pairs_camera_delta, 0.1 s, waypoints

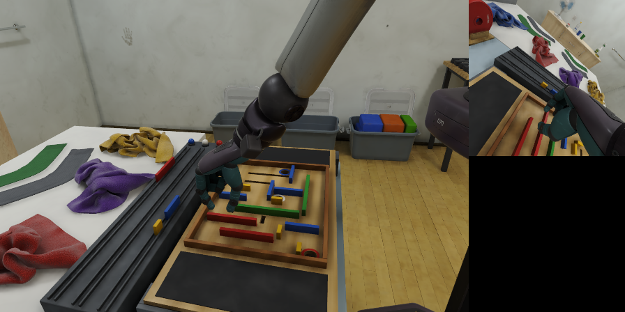R -27 92 601, 5 89 46, -96 -8 28, 12, tips 15 28 125, 15 66 125, 6 43 73, -10 40 66, -21 40 59. Base. Camera 481, -6 -89 -45

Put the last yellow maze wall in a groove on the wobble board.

position x=-81 y=+4 z=+18 rotation rx=+0.0 ry=+0.2 rz=+1.3 grip=+1 thumb thumb_x=+1 thumb_y=+0 thumb_z=+0 index index_x=+0 index_y=+0 index_z=+0 middle middle_x=+0 middle_y=+0 middle_z=+0 ring ring_x=+0 ring_y=+0 ring_z=-1 little little_x=+0 little_y=-1 little_z=+1 | base forward=+1 left=+1 turn_left=+0.0
